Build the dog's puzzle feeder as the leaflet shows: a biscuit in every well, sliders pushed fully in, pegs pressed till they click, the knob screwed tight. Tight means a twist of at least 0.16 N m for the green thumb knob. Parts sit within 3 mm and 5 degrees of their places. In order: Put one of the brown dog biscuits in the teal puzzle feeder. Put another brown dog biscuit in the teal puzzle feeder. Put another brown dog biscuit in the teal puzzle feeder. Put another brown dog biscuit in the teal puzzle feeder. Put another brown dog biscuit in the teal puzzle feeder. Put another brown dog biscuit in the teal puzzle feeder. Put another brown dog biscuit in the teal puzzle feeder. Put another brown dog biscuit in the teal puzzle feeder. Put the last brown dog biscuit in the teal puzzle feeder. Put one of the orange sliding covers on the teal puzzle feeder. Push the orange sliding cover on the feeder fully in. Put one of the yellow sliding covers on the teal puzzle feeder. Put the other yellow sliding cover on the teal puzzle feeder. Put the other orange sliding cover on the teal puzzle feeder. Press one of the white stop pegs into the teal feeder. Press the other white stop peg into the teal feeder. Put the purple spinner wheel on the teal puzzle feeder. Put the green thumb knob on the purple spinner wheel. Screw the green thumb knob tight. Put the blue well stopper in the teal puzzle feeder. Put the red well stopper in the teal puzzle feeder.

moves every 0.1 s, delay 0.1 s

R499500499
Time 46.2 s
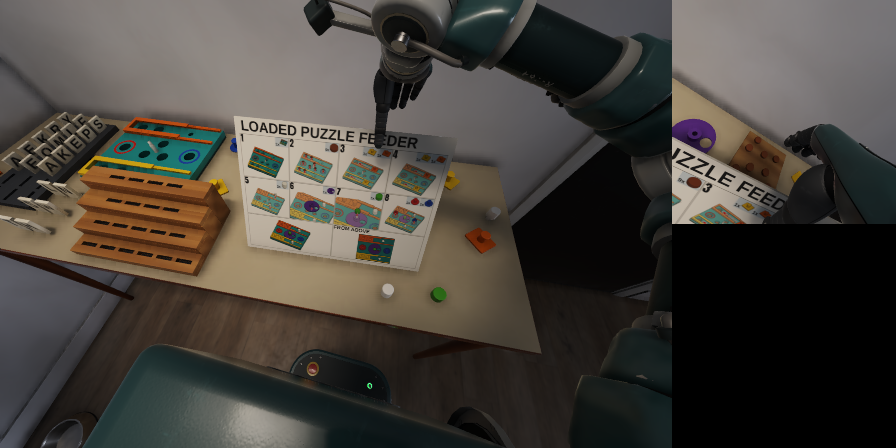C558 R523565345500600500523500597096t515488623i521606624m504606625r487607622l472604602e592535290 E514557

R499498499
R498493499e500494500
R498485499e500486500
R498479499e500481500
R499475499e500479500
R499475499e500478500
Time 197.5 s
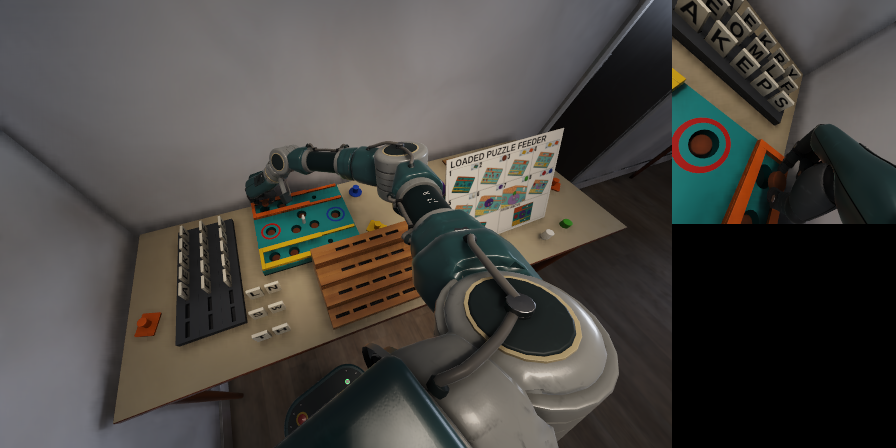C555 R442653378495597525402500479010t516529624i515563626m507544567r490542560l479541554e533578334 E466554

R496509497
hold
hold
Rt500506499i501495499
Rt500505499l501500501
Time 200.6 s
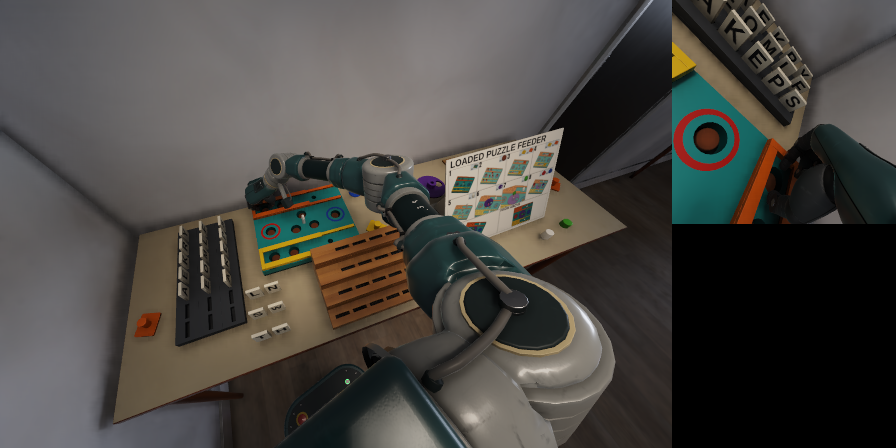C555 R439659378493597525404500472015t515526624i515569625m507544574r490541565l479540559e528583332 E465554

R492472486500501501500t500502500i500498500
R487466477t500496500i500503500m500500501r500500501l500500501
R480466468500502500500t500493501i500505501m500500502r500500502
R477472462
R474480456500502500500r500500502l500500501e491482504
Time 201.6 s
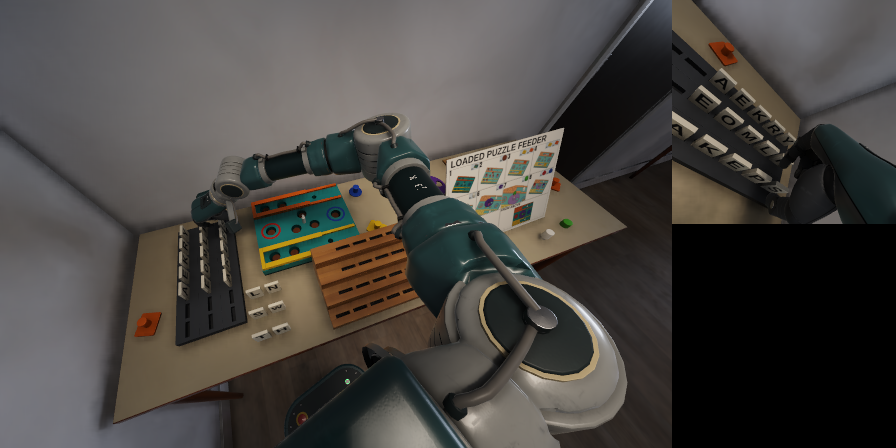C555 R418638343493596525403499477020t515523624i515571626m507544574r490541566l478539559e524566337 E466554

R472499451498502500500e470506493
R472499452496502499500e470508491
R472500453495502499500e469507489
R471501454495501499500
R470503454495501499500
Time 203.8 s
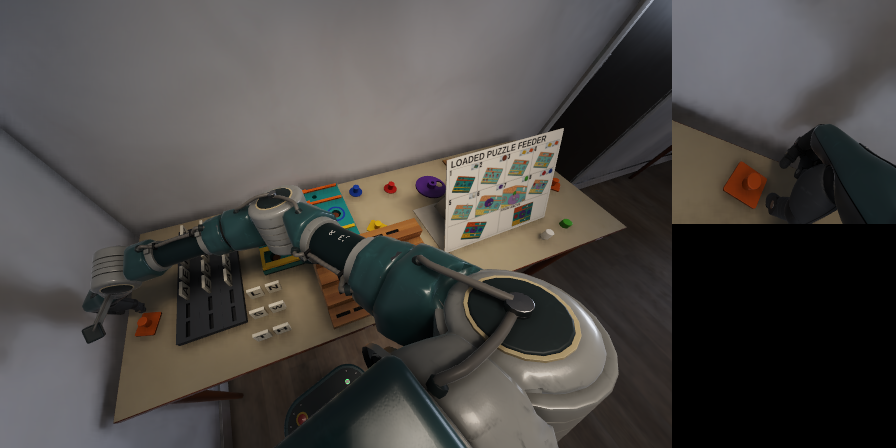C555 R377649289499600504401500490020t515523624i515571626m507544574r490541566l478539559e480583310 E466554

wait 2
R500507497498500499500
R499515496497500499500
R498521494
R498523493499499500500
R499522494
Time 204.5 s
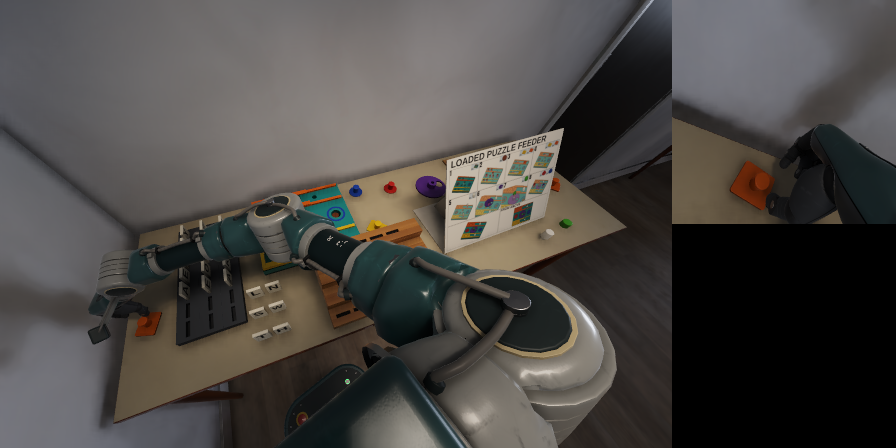C555 R377654287500600501400500490020t515523624i515571626m507544574r490541566l478539559e479586307 E466554

R500518498
R501515498
R501512499
R501507499
hold
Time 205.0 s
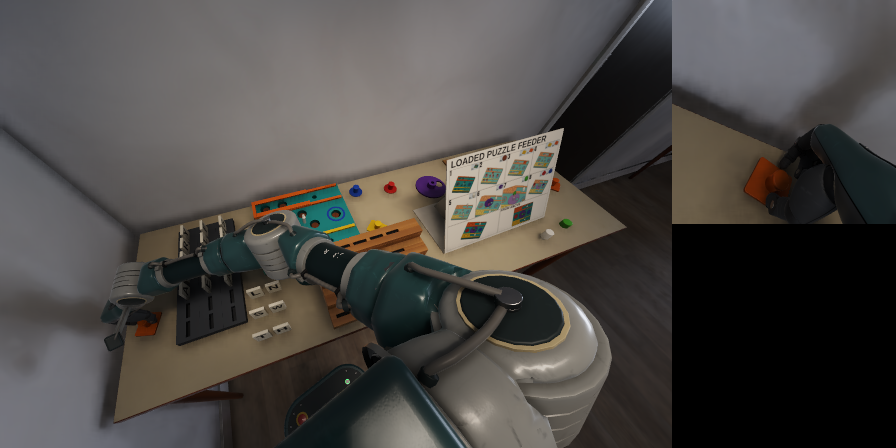C555 R376664286500600500401500489020t515523624i515571626m507544574r490541566l478539559e478591302 E466554

R501500499
Rt500504500i500496500
Rt500506500i500493500
hold
Rt500505500i500493500
Rt499504500i500493500
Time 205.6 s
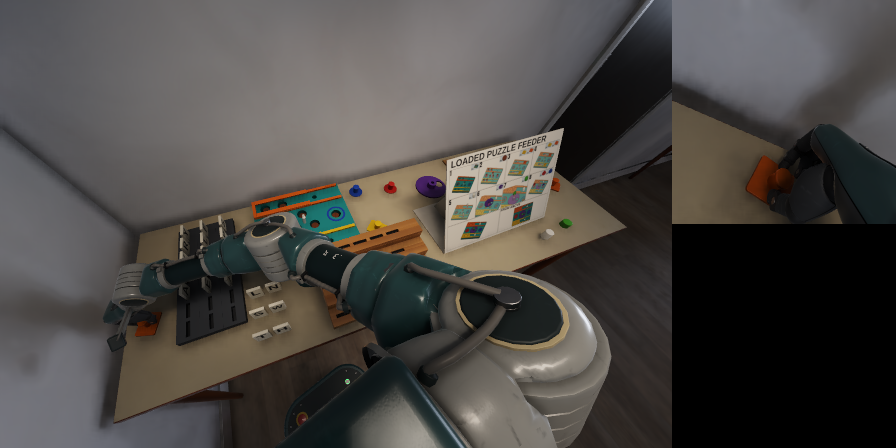C555 R376665286500600500401500489012t515528624i516566626m507544574r490541566l478539559e478591302 E466554

Rt499504500i500493500
Rt500501500i500496499
Rt501506498i501493497m500500499r500500499
Rt502511497i502490496m500500497r500500497l501500497
Rt502513496i502488496
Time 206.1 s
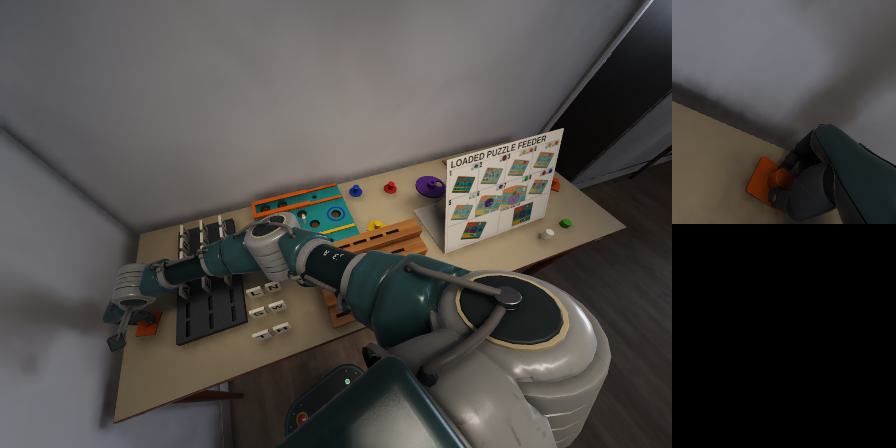C555 R376665286500600500401500489008t515529625i515560626m507544574r490541566l478539559e478591302 E466554

Rm500500497r500500497
Rm500500497r500500497l501501498
Rt501512497m500500497l501501498
Rm500500497r500500497l500500498
Rm500500497l500500498
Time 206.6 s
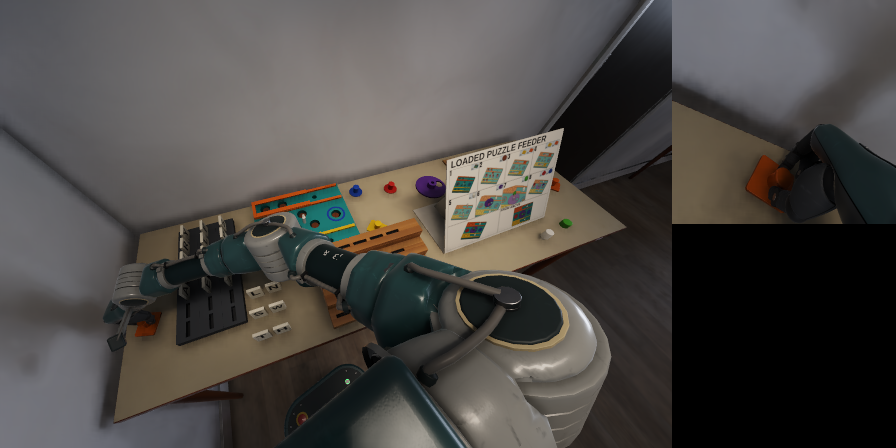C555 R376665286500600500401500489007t515531624i516560626m507544569r490540561l479540555e478591302 E466554

R501498500m500500497r500501497l500500498
R501491501
R502482503500501500500m500500497r500501497l500501498e502490511
R506472511500503500500e507485519
R509464520500506500500e512483524
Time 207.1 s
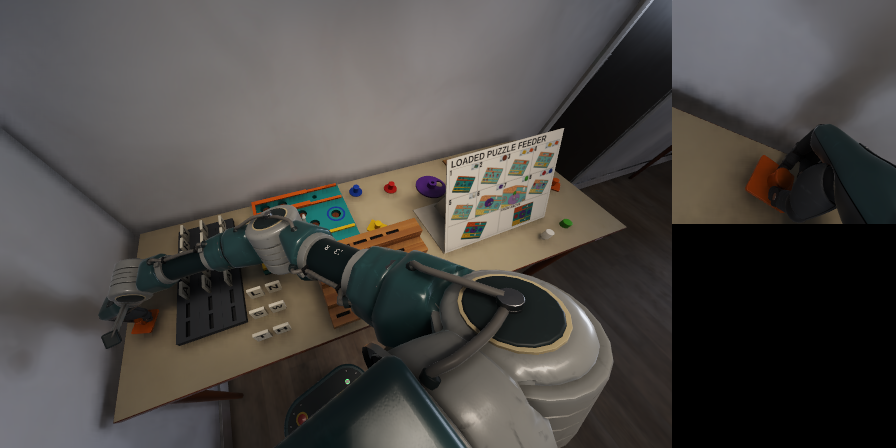C555 R377661287500600500401500490007t515531624i516560626m507544565r490541558l479540552e479589304 E466554

R512459526500508500500m500501499r500501499l500501499e515480527
R513457528500510500500e516479526
R516459531500511500500e519480525
R520464533500511500500e522482524
R525471536500511500500e526486523
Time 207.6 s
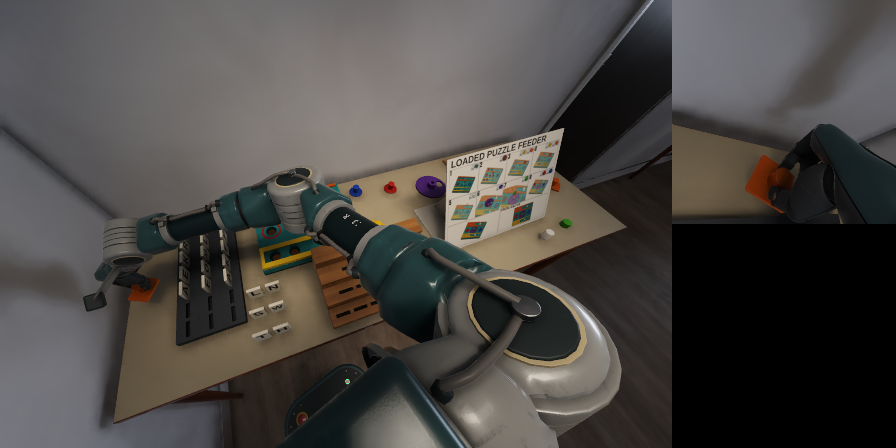C555 R384638303500600500400500508007t515531624i516560626m507545563r490542556l478542551e487579318 E466554

R530477537500512500500e530488522
R533483538499512499500e532491520
R534487538500512499500e534492518
R535491537500513500500e534495515
R536493537500514500500e534496513
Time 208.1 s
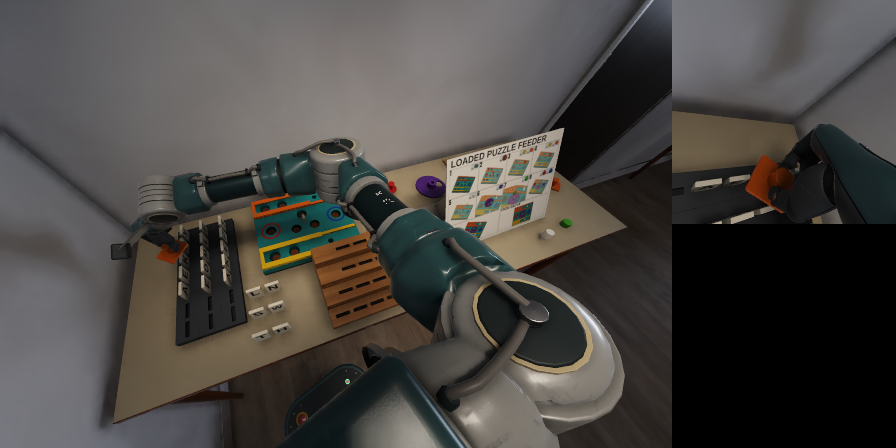C555 R401628324500600500405500530007t515531624i516560626m507545563r490542556l478542551e504572330 E465554

R537496537500514499500e535496511
R537497537500513499500
R537498537500513500500
R538501536500514500500
R539502535500514499500
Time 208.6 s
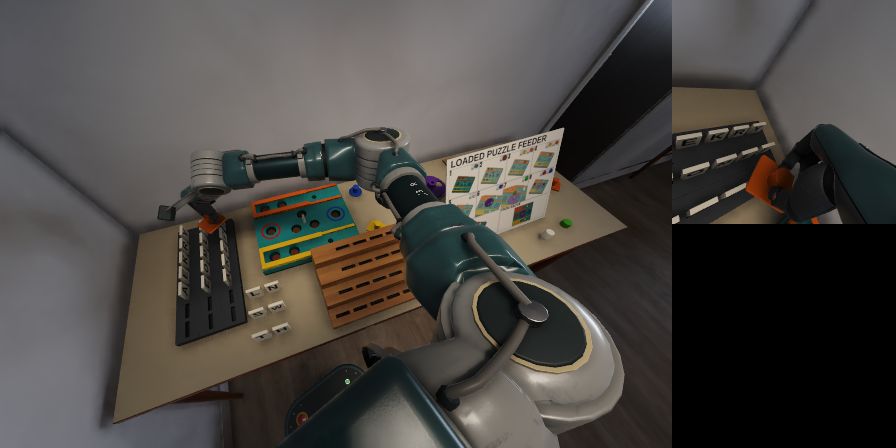C555 R421626345499600500416500554007t515531624i516560626m507545563r490542556l478542551e523571336 E466554

R539503535500514499500e531497502
R539504535500514500500e529497501
R539505534501513500500e528498500
R540508533501513499500e528500498
R540509533500513499500e526500497
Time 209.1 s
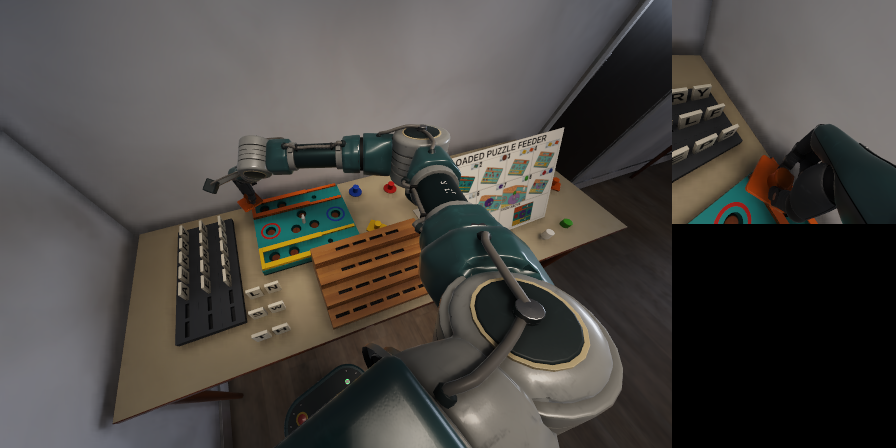C555 R442629364500600500432500573007t515531624i516560626m507545563r490542556l478542551e540570336 E466554

R540511531500513500500e525501496
R540514530500512500500e522502496
R541517528501512500500e521503495
R541519527501511499500
R541520526500511500500
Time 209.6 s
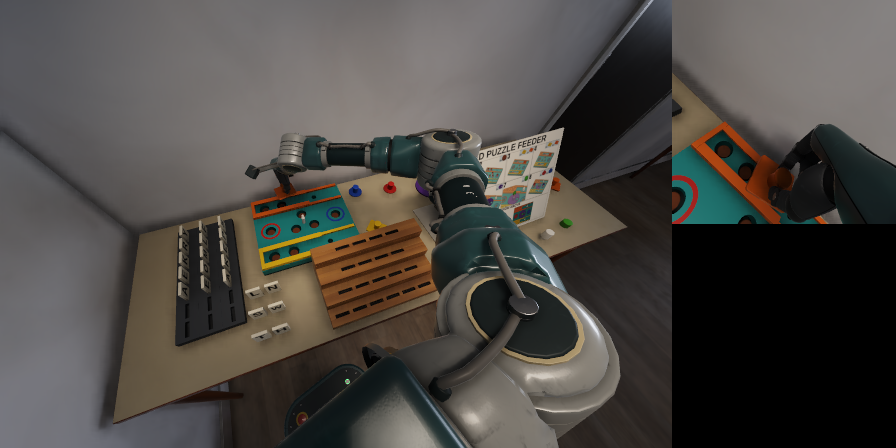C555 R464637382500600500451500587007t515531624i516560626m507545563r490542556l478542551e553571334 E466554

R540521525500511500500
R538521523501509500500
R533521520501507500500
R523518513500505500500
R513514507
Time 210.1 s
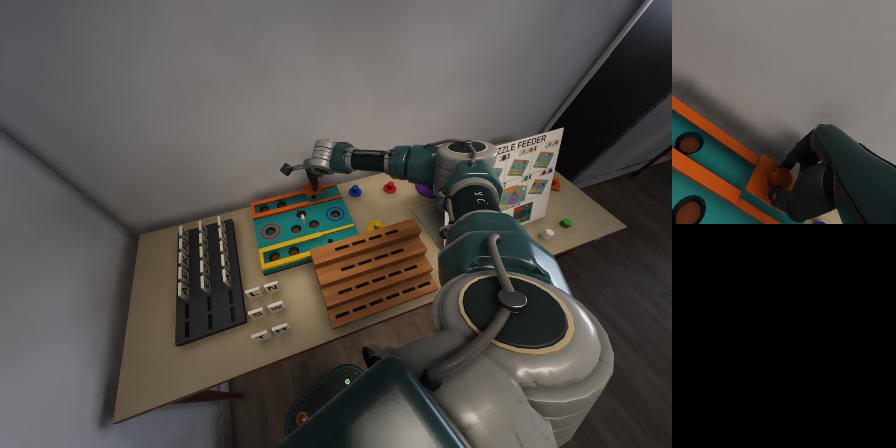C555 R483649395500600500466500594007t515531624i516560626m507545563r490542556l478542551e560574331 E466554

R505507502
hold
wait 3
R499499498
hold
hold
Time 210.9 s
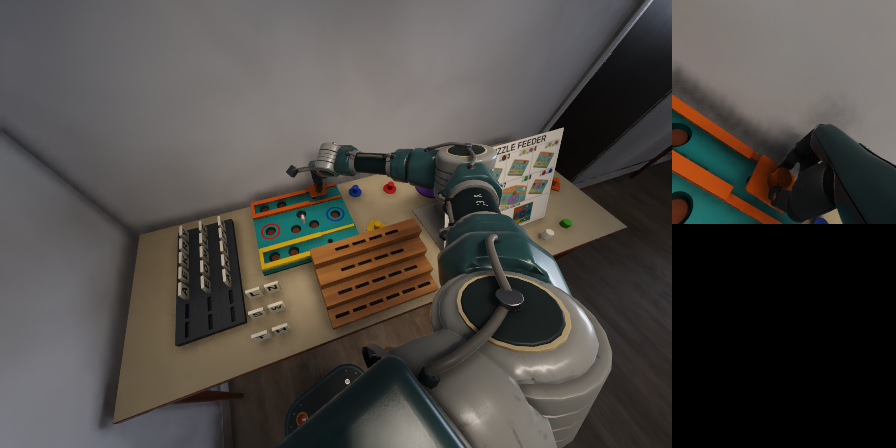C555 R486652396500600500467500594007t515531624i516560626m507545563r490542556l478542551e561576331 E466554

hold
R499500497500500498500e496498502
R499501496500501496500e494498503
R499502497501502496500
R499502497501502496500
R499502497500501495500
